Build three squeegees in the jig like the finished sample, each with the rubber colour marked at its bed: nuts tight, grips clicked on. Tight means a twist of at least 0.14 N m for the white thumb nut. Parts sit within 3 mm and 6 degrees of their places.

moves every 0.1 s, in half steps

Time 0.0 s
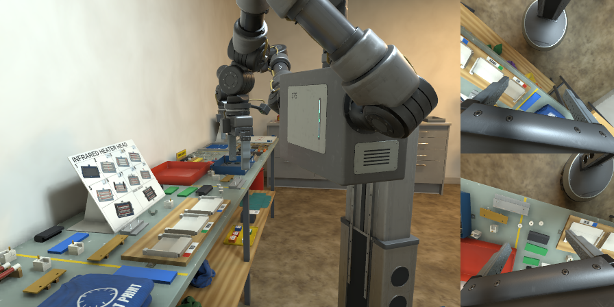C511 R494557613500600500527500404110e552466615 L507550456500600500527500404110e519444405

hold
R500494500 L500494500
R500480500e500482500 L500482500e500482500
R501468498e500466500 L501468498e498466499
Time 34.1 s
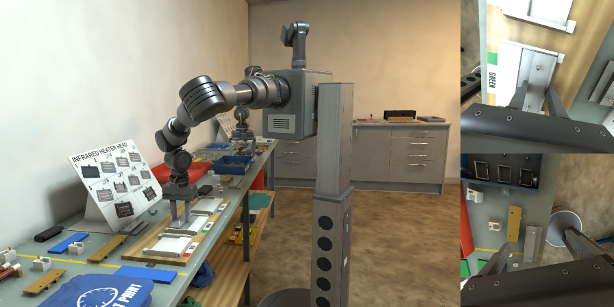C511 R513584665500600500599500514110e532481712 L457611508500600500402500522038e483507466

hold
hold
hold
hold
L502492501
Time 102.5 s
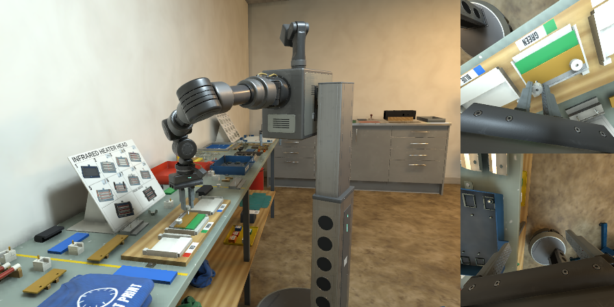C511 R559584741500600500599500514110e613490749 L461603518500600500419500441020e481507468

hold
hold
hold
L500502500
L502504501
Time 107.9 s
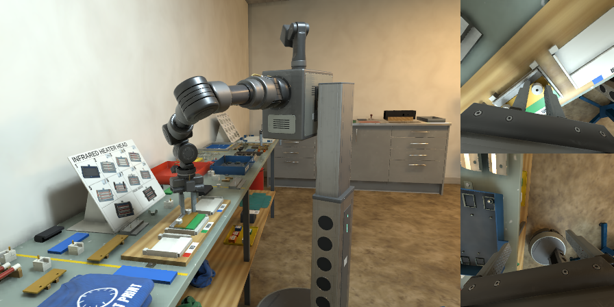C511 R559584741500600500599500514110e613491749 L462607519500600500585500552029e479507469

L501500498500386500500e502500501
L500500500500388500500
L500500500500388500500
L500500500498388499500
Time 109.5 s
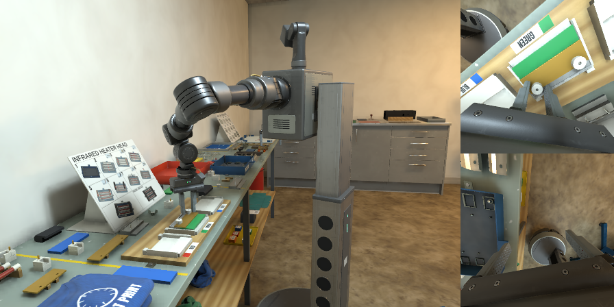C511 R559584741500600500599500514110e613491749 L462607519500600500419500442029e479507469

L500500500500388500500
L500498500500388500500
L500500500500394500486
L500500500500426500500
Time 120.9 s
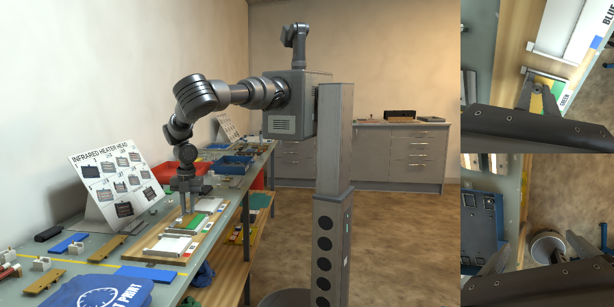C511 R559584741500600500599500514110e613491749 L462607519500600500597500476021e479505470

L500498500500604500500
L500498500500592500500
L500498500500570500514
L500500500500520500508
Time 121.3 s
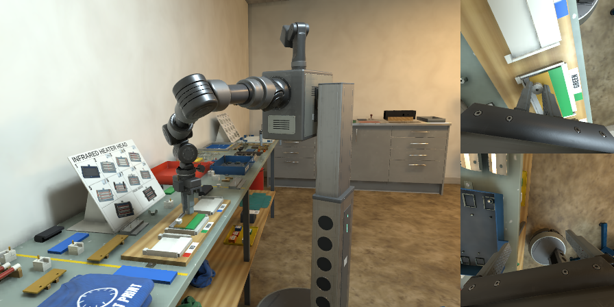C511 R559584741500600500599500514110e613491749 L462607519500600501569500427021e479505470

L502500501500468500500
L502498501500426500500
L500498500500400500500
L500500500500390500500
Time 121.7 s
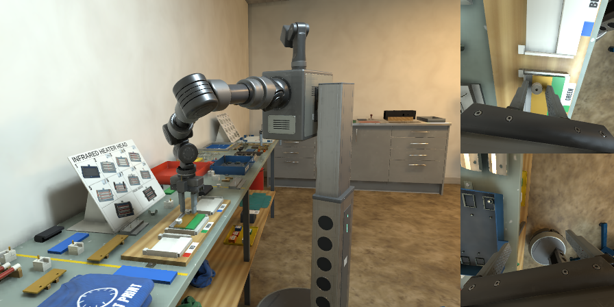C511 R559584741500600500599500514110e613491749 L462607519500600501596500473029e479505470

L500500500500386500500
L500500500500386500500
L500500500500388500500
L500500500500388500500
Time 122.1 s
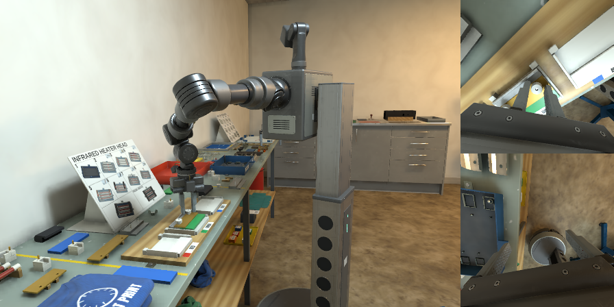C511 R559584741500600500599500514110e613491749 L462607519500600501586500552029e479505470

L500500500500388500500
L500500500498388499500
L500500500498388499500
L500500500500388500500
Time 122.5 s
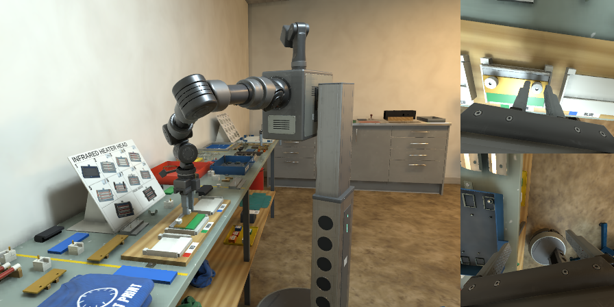C511 R559584741500600500599500514110e613491749 L462607519500600500523500597029e478505470

L500500500499388502500
L501500498500388500500
Re499500502 L501500498500388500500e504506497
L501500498500388500500
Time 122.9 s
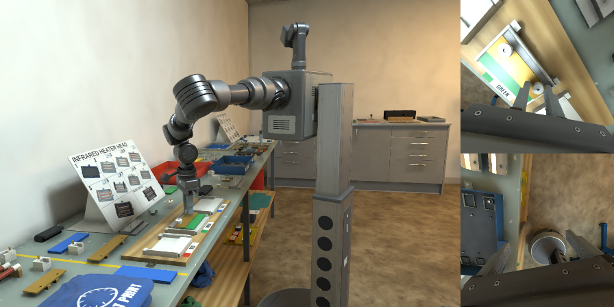C511 R559584741500600500599500514110e613491749 L462607518500600500447500585029e479505470

L499498502500386500500
L502500501500386500500
L500500500500388500500
L500500500500388500500
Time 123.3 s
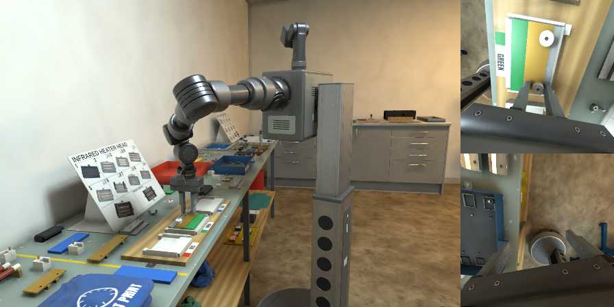C511 R559584741500600500599500514110e613491749 L462607519500600500402500520029e479506469

L500500500500386500500
L500500500500386500500
L500500500500388500500
L500498500500388500500
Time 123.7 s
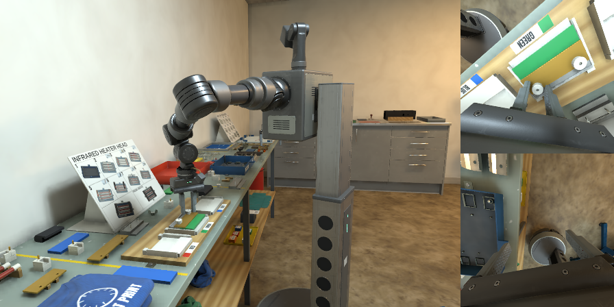C511 R559584741500600500599500514110e613491749 L462607519500600500418500443029e479506470

L500498500500390500500
L500500500500388500500
L500500500500394500486
L500500500500424500500
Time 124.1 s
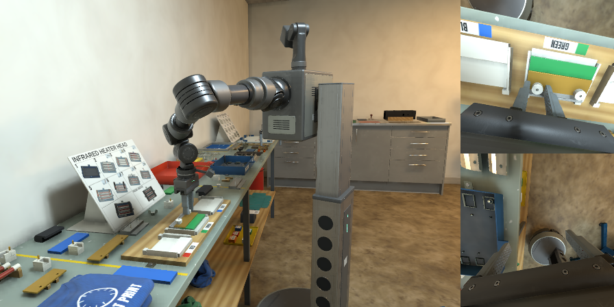C511 R559584741500600500599500514110e613491749 L462607519500600500480500402029e479506470

L500500500500460500500
L500500500500484500500
hold
hold
L500500500500500500493
L500500500500500500504
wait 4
L500502500
hold
hold
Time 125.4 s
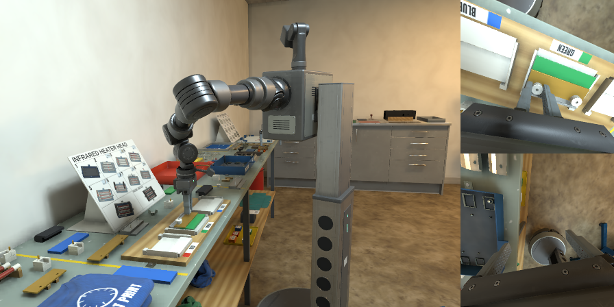C511 R559584741500600500599500514110e613491749 L462607519500600500491500400021e479506470

L500502500500524500500
L500502500500550500500
L500502500500576500500
L500502500500596500500
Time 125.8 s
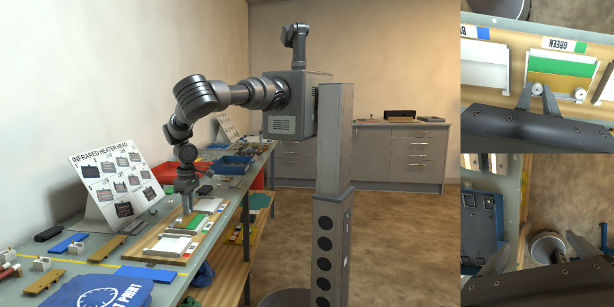C511 R559584741500600500599500514110e613491749 L462607518500600500461500408021e478506470

L500502500501608498500
L500502500501610498500
L500502500500610500500
L501502503500610500500
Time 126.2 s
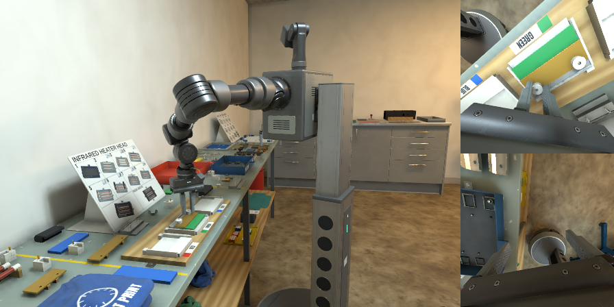C511 R559584741500600500599500514110e613491749 L462607518500600500408500460021e478505470

L501502503500610500500
L502502501500608500500
L502502501501610498500
L502502501501608498500
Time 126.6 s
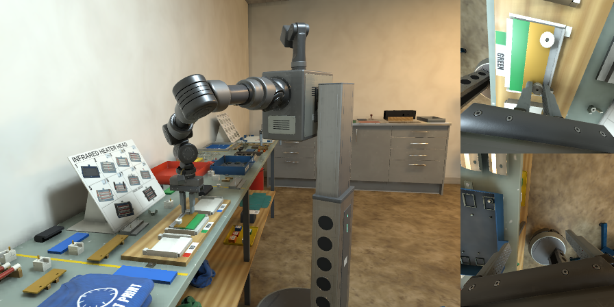C511 R559584741500600500599500514110e613491749 L461607518500600500407500536021e478505470

L502502501500610500500
L502502501500608500500
L502502501500610500500
L502502501500610500500
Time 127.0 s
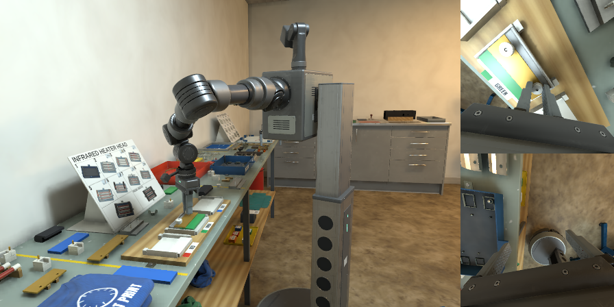C511 R559584741500600500599500514110e613491749 L461607519499600500459500591021e478505470

L502502501500610500500
L502502501499610497500
L503502499498610499500
L503502499500610500500
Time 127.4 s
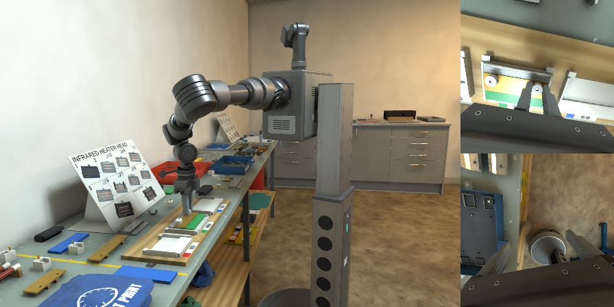C511 R559584741500600500599500514110e613491749 L461607519500600500535500594021e478505470

L503502499500608500500
L503502499500610500500
L503502499500608500500
L503502499498610499500
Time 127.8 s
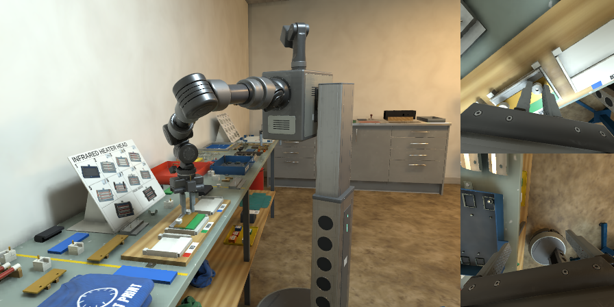C511 R559584741500600500599500514110e613491749 L461607519499600500590500543021e478505470

L501502498498610499500
L501502498500608500500
L501502498500608500500
L501502498500606500500
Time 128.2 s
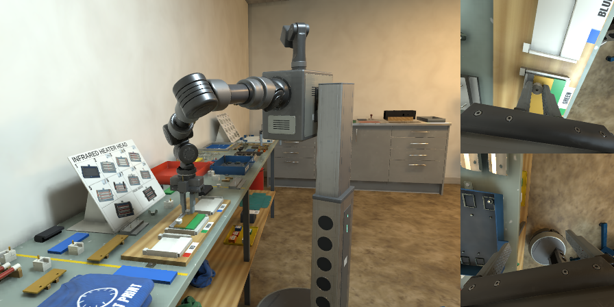C511 R559584741500600500599500514110e613491749 L462607519500600500594501467021e478505470

L500504500500592500500
L500504500500570500515
L498504499500520500508
L498504499500468500500
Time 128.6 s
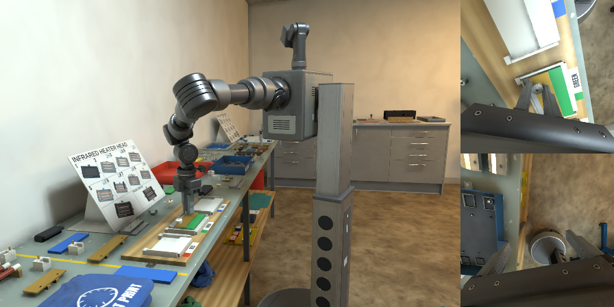C511 R559584741500600500599500514110e613491749 L462607519500600501570501428029e478505470

L500502500500426500500
L500498500500402500500
L500498500500392500500
L500500500500390500500
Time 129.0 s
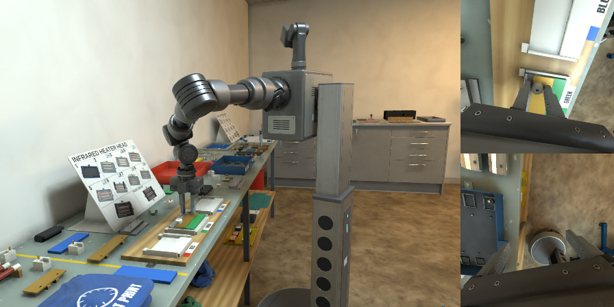C511 R559584741500600500599500514110e613491749 L462608519500600500598500482029e478505470

L500500500500388500500
L500500500500388500500
L500500500500390500500
L500500500500390500500
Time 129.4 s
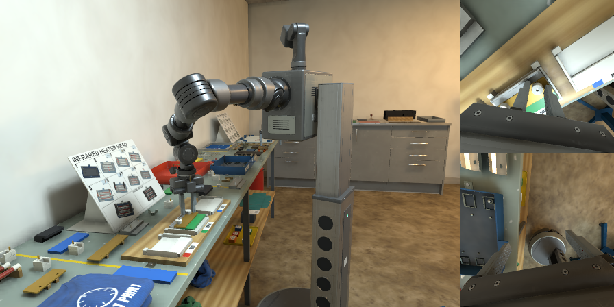C511 R559584741500600500599500514110e613491749 L462608519500600500582500557029e478505470

L500500500500390500500
L500500500500390500500
L500500500500390500500
L500500500500390500500
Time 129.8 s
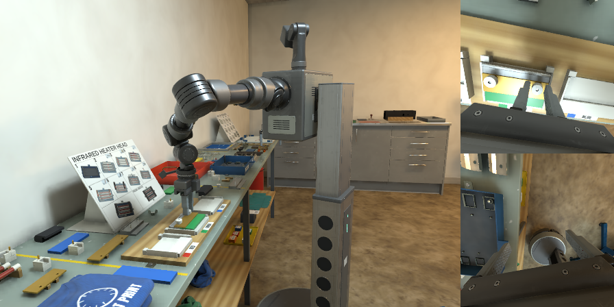C511 R559584741500600500599500514110e613491749 L462608519500600500517500598029e478505470

L500500500500388500500
L500498500500390500500
L500498500500390500500
L503500499498390499500
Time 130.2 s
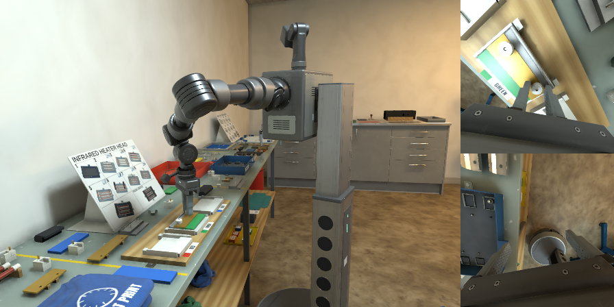C511 R559584741500600500599500514110e613491749 L461607519500600500442500581029e478505470

L503500499498390499500
L500500500500392500500
L500500500500390500500
L500500500500388500500
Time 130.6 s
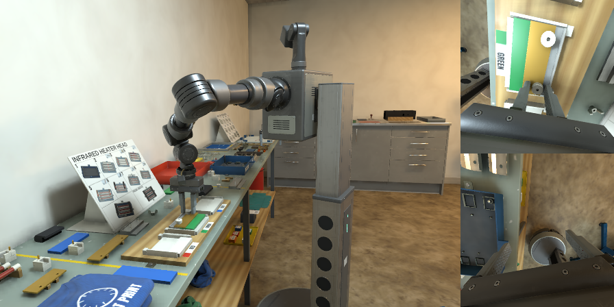C511 R559584741500600500599500514110e613491749 L462608518500600500401500516029e478505470

L500500500500390500500
L500500500500390500500
Re499500502 L500500500500390500500e504508497
L500500500500388500500
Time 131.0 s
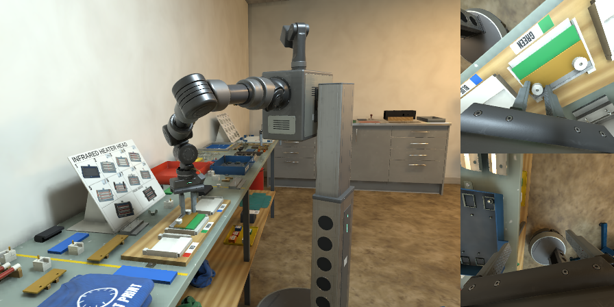C511 R559584741500600500599500514110e613491749 L462608518500600500417500444029e478505470

L499500502500384500500
L503500499500384500500
L500500500500390500500
L500500500500396500479
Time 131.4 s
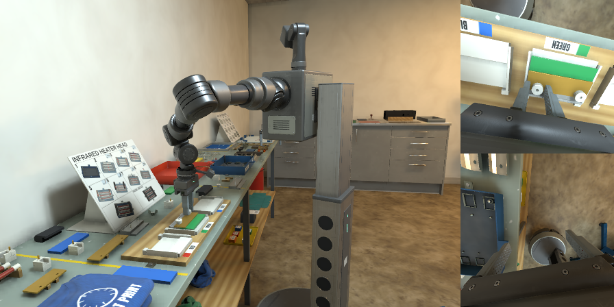C511 R559584741500600500599500514110e613491749 L462608519500600500484500401029e479506470

L500500500500426500500
L500500500500460500500
L500500500500484500500
hold
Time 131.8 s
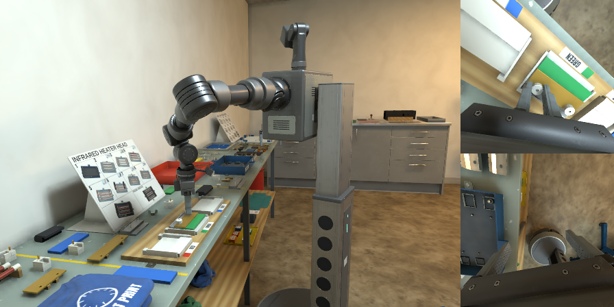C511 R559584741500600500599500514110e613491749 L462608519500600500521500402021e478506470

hold
hold
hold
L500500500500524500500
L500500500500552500500
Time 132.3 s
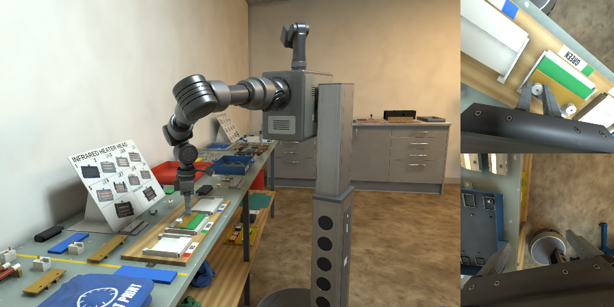C511 R559584741500600500599500514110e613491749 L462608519500600500510500400021e478506470

L500500500500580500500
L500500500500600500500
L500500500500612500500
L500500500500616500500
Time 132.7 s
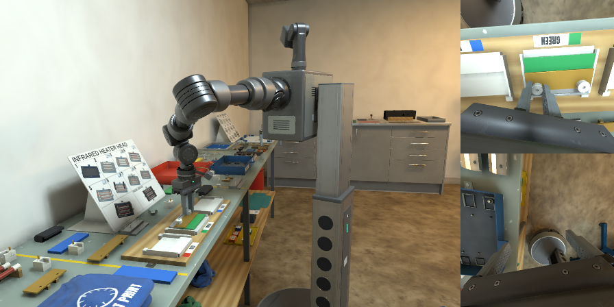C511 R559584741500600500599500514110e613491749 L462608518500600500442500418021e478506470

L500498500500616500500
L500498500500616500500
L500500500500616500500
L500500500500616500500
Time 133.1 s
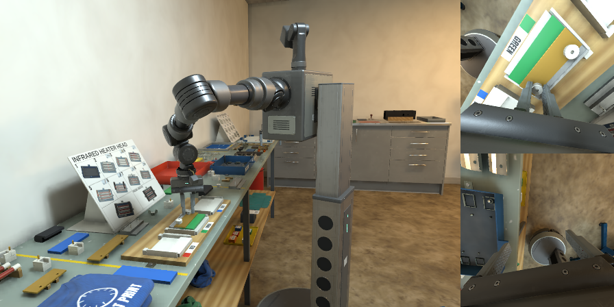C511 R559584741500600500599500514110e613491749 L462608518500600500401500488021e478505470

L500498500500616500500
L500498500500616500500
L500498500500616500500
L500498500500616500500
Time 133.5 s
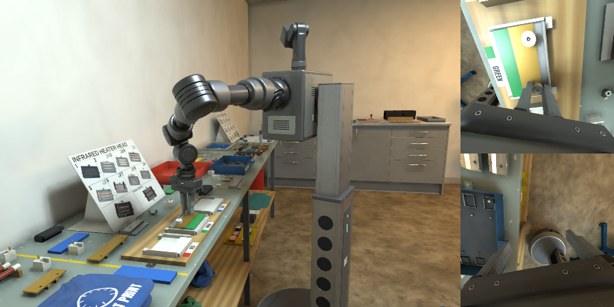C511 R559584741500600500599500514110e613491749 L461608518500600500424500565021e478505470

L502498501500616500500
L502500501500616500500
L500500500500616500500
L500498500500616500500
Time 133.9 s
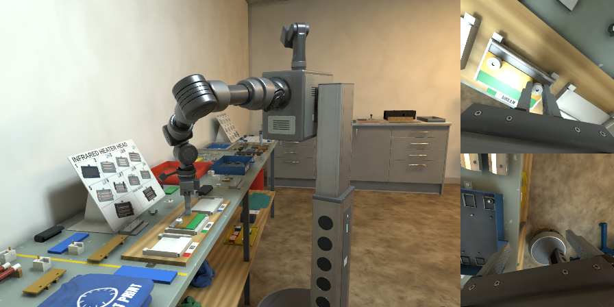C511 R559584741500600500599500514110e613491749 L462608519500600500496500600021e478505470

L500498500500618500500
L500498500500616500500
L500498500500616500500
L500498500500616500500
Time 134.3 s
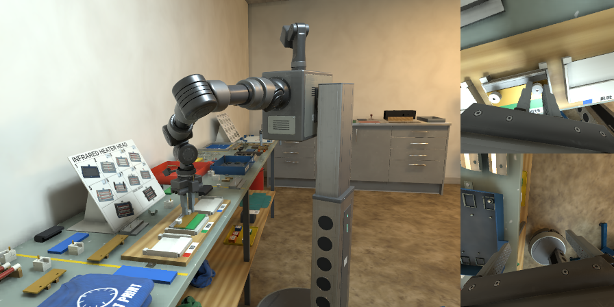C511 R559584741500600500599500514110e613491749 L462608519500600500571500571021e478505470

L500498500500616500500
L500498500500616500500
L500498500500616500500
L500498500500610500500
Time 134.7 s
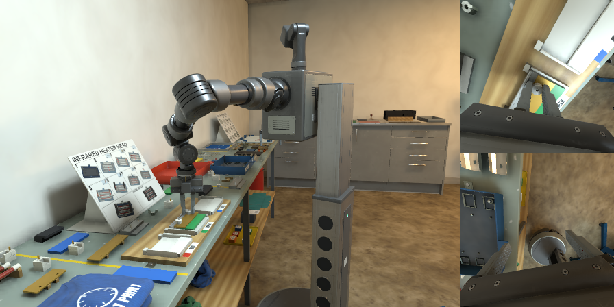C511 R559584741500600500599500514110e613491749 L462608519500600500600500497021e478505470

L500498500500590500500
L500498500500562500500
L500500500500532500500
hold
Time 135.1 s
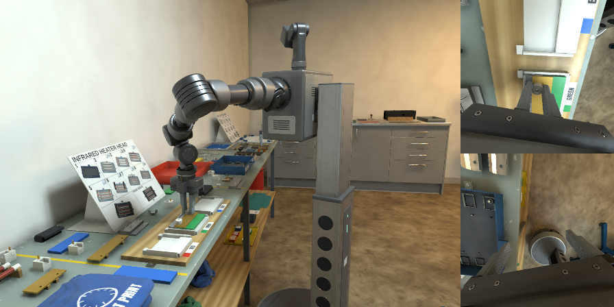C511 R559584741500600500599500514110e613491749 L462608519500600500592500460020e478505470

hold
hold
L500498500500512500500
L500498500500526500500
L500498500500532500500
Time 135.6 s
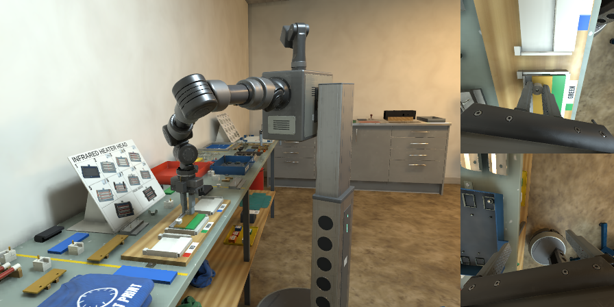C511 R559584741500600500599500514110e613491749 L462608519500600500588500453020e478505470

L500500500500488500500
hold
hold
hold
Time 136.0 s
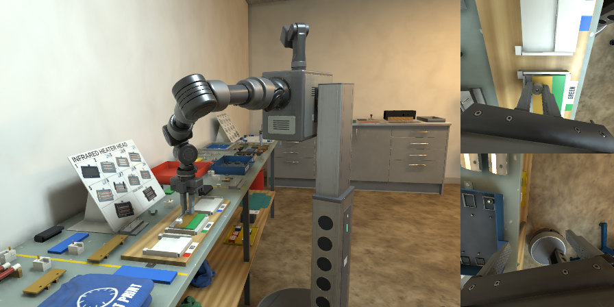C511 R559584741500600500599500514110e613491749 L462608519500600500590500457020e478505470

hold
L502500501500500500514
hold
hold
hold
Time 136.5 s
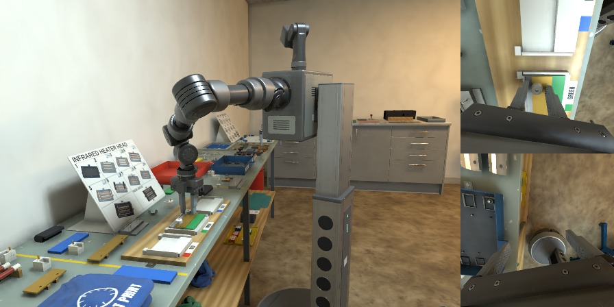C511 R559584741500600500599500514110e613491749 L462608519500600500590500457034e478505470

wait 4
L500480500500498500500
L499446502500494500500
L502430528502490501528
L507442574503492504500
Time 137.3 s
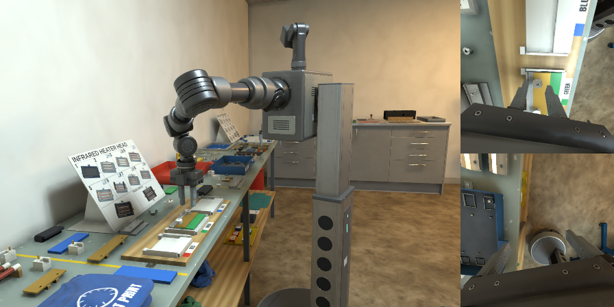C511 R559584741500600500599500514110e613491749 L462599521500600501592500461038e479502469

L506464591502494505500
L500484571
L499498548e461538535
L503502537502500501500e467512533
